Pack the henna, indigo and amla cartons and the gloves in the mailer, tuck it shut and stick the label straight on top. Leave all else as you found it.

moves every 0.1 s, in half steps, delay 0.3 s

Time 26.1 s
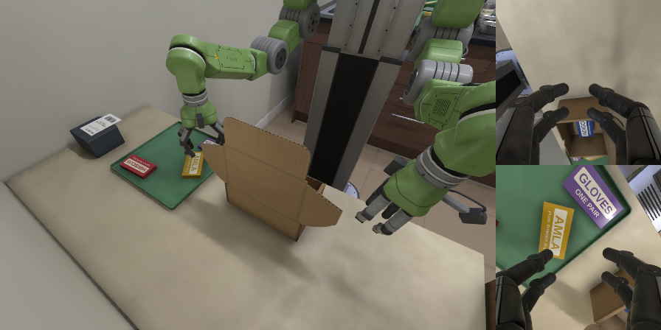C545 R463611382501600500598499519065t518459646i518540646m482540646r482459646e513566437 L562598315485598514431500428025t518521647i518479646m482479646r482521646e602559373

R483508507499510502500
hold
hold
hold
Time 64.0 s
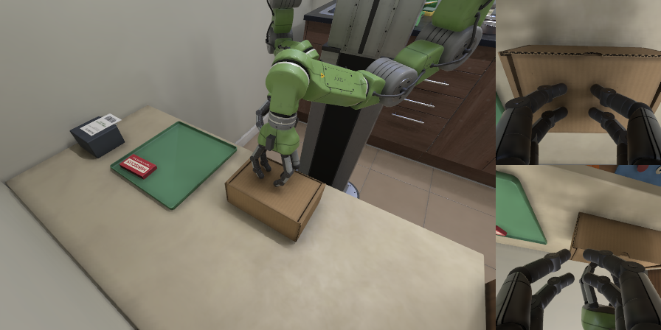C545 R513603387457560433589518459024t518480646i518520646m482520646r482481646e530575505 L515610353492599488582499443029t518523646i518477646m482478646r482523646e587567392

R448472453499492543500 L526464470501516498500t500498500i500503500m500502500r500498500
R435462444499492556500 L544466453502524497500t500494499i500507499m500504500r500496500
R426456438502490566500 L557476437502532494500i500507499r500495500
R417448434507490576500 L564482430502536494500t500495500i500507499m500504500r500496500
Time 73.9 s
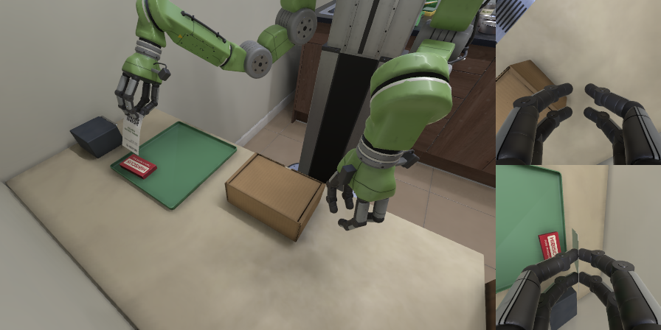C545 R428583381465579450455439434000t519495645i518506646m482505646r482494646e509573445 L548598316499600497526497404015t518516647i518485646m482484647r482516646e594560376

R618500442e554514507
R620502445496500502500e549514508
R622502449494500501500e545514510 Le498498499
R623506455494498501500
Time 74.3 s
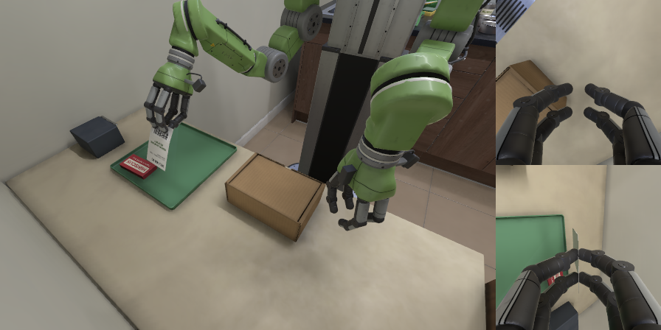C545 R454583366464578448456437436000t519495645i518506646m482505646r482494646e521577445 L548598316499600497526497404015t518516647i518485646m482484647r482516646e594560376

R626504462495498504500
R626506467495500504500
R622506474493500503500
R613506480494498501500
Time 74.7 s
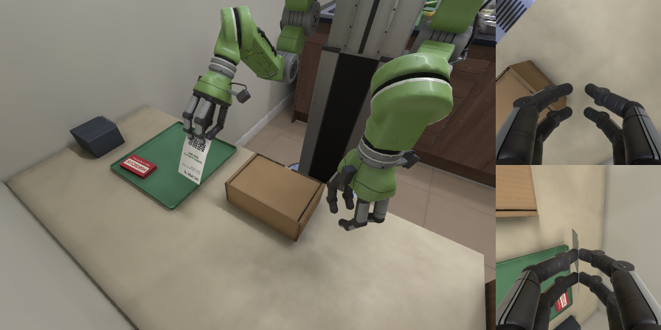C545 R479584356462575446458434438000t519495645i518506646m482505646r482494646e530579448 L548598316499600497526497404015t518516647i518485646m482484647r482516646e594559376

R604506485496498502500
R590506491496498502500
R578504494496500502500
R563502498
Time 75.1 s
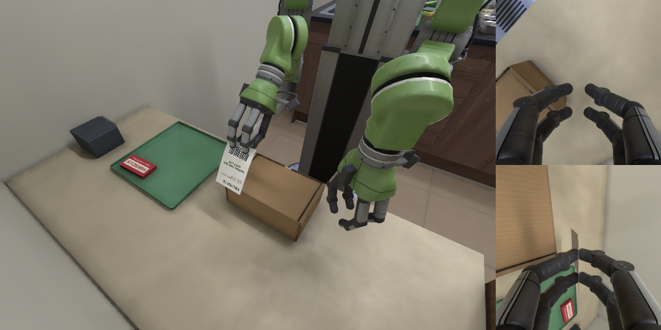C545 R500585351460573444459431440000t519495645i518506646m482505646r482494646e535580452 L549598316499600497526497404015t518516647i518485646m482484647r482516646e594559376

R544502500
R526502499498498499500
R510500500
hold
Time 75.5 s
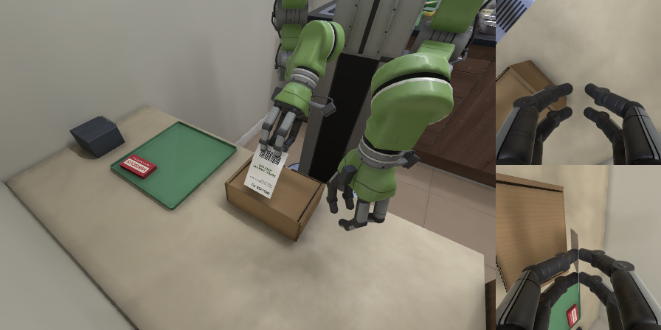C545 R515586350459571442460429442000t519495645i518506646m482505646r482494646e537580453 L549598316499600497526497404015t518516647i518485646m482484647r482516646e594559376

hold
hold
hold
R498500503
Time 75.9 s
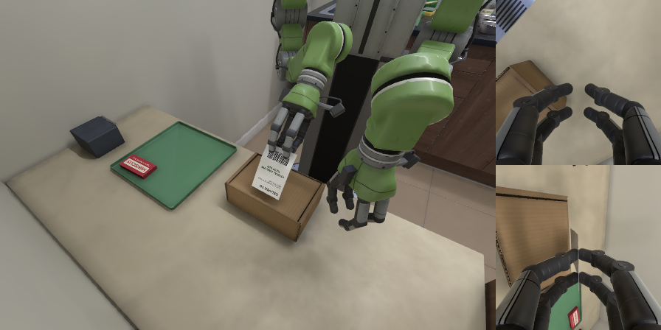C545 R517586350460571442460429442000t519495645i518506646m482505646r482494646e537580453 L549598316499600497526497404015t518516647i518485646m482484647r482516646e594559376

hold
hold
hold
R502506504
R504512505
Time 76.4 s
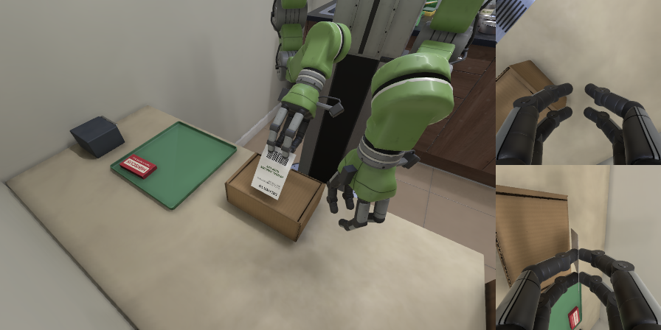C545 R517586350460571442460429442000t519495645i518506646m482505646r482494646e537580453 L549598316499600497526497404015t518516647i518485646m482484647r482516646e594559376

R506522509500498500500
R508528513
R510532517 L497498505
R512530518 L487500511
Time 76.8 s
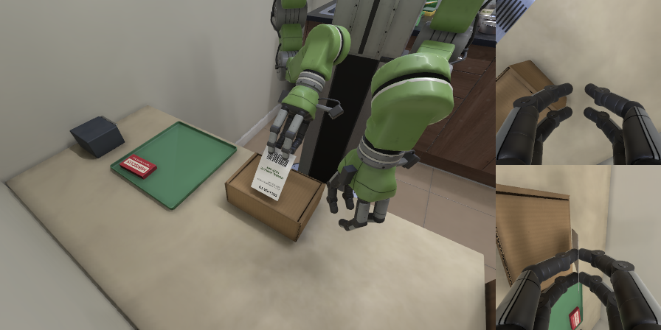C545 R518590351460571442460429441000t519495645i518506646m482505646r482494646e536581455 L549598316499600497526497404015t518516647i518485646m482484647r482516646e594559376

R512532518 L465504524
R512530518 L444508537
R510532520 L429508545
R508534516 L422508550
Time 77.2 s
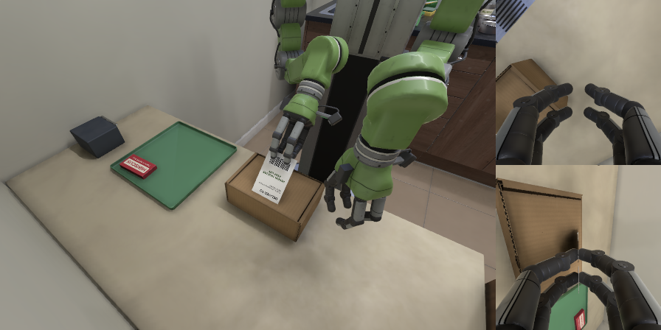C545 R520595354460571441460429441000t519495645i518506646m482505646r482494646e536582460 L545598318499600497526498404015t518516647i518485646m482484647r482516646e593559376

R508534513 L421510552
R507534510 L424512551
R505530506 L431514549
R504524505 L436516545
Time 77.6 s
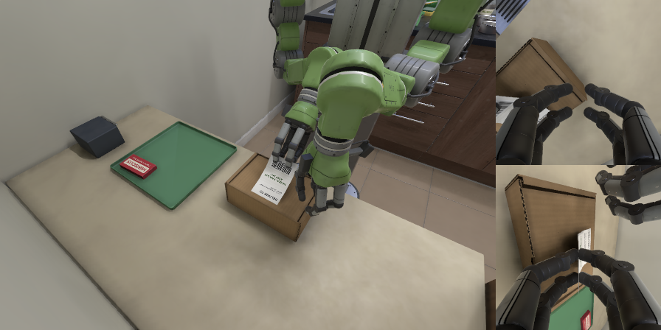C545 R522602357460571441460429441000t519495645i518506646m482505646r482494646e535583465 L530600327499600497526497404015t518516647i518485646m482484647r482516646e586559378

L447520541
R502504501 L454522536
R502500501 L467526528
L479526519
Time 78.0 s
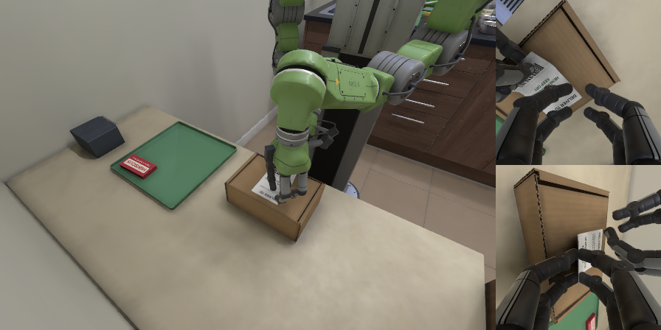C545 R522607358460571441460429441000t519495645i518506645m482505646r482494646e535584467 L516604337499600497526497404015t518516647i518485646m482484647r482516646e579558380

Ri500480489m500477486r500521489 L491526509
L498522503
L502518501
L503518502i500498501
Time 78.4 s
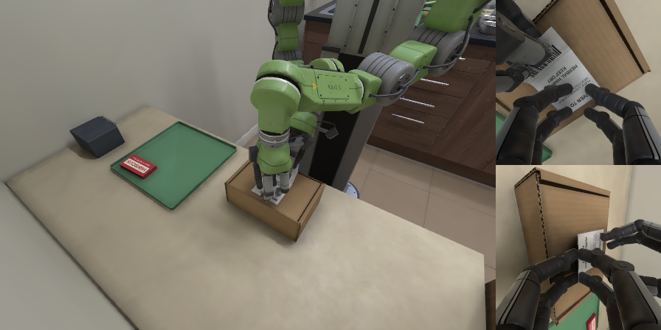C545 R522607358460571441460429441000t519495645i518506646m482505646r482494646e535584467 L511610341499600497526497404015t518516647i518485646m482484647r482516646e577560382

L503518502
hold
Li500497502
Lm500499501
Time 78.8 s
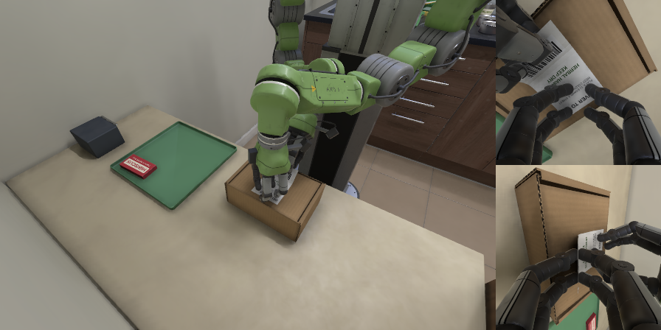C545 R522607358460571441460429442000t519495645i518506646m482505646r482494646e535584467 L511610341498600496526497404014t519516646i518486646m482485646r482516646e577561381

Rt500511495i500484492m500482491r500516492
R500498500t500504498i500495497m500494497r500506497 Li500496502
Rt500499500i500501500m500501500r500499500 Lm500498501
Rt500499500i500501500m500501500r500499500
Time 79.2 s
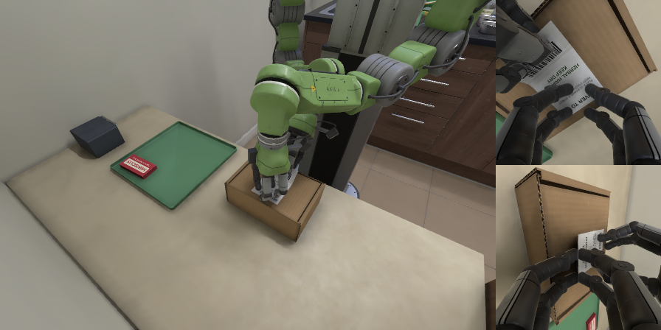C545 R522607358460571441460429442000t519495645i518506646m482505646r482494646e535584467 L511610341498600497526497404014t519516646i518486646m482485646r482516646e577561381

Rt500498500i500502500m500502500r500498500 Li500495503m500498502
Rt500498500i500502500m500502500r500498500 Lt499501501
Rt500494500i500506500m500507500r500494500 Li500494503
Rt500487500i500511501m500512500r500487500
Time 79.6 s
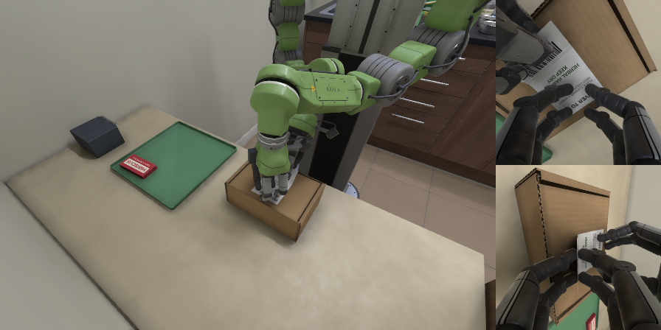C545 R522607358460571441460429442000t519492646i518508646m482507646r482492646e535584467 L511610341498600497526497404014t519516646i518486646m482485646r482516646e577561381

Rt500485500r500486500
Rt500487499m500508500r500487499 Li500493503
Rt500492499i500504500 Lm500497501
Rr500493500 Li500493503
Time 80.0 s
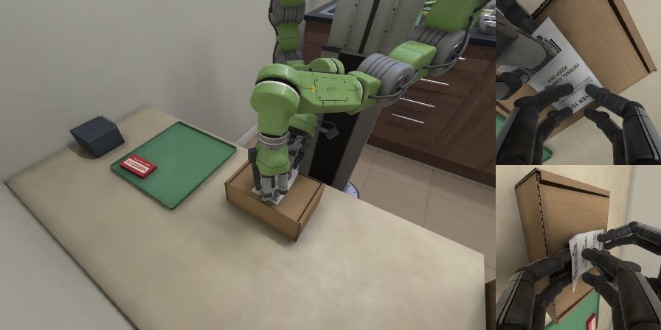C545 R522607357460571441460429442019t518481646i518516646m482516646r482482647e535584467 L511610341498600497526497404014t518516647i518486646m482485646r482516646e577561381

Rt500502499i500494498m500494498r500502499 Li500492503
Rt500511498i500484495m500485496r500513497 Lt500502500
Rt500518495i500476490m500478491r500522492
Rt500516495i500479490m500480491r500521491 Li500491504m500497502
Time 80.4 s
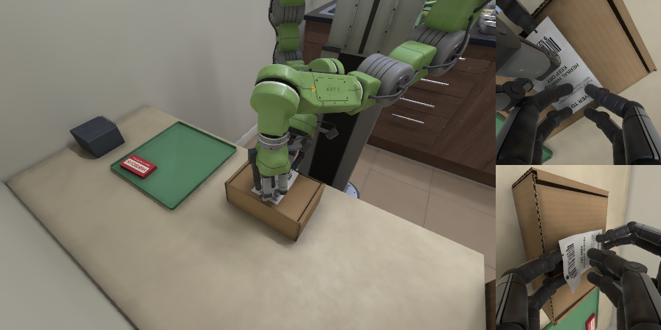C545 R522607357460570441460429442028t518475646i518519646m482519646r482479645e535584467 L511610341498600497526497404014t518515647i518485646m482484646r482516646e577560381

Rt500496503i500514504m500513504r500491503 Li500491504
R500496500t500490505i500521507m500519506r500487504 Lt501502501m500496502
Rt500489505i500524508m500522507r500484505 Li500490504m500496502
R500500497t500492503i500510503m500509502r500488503
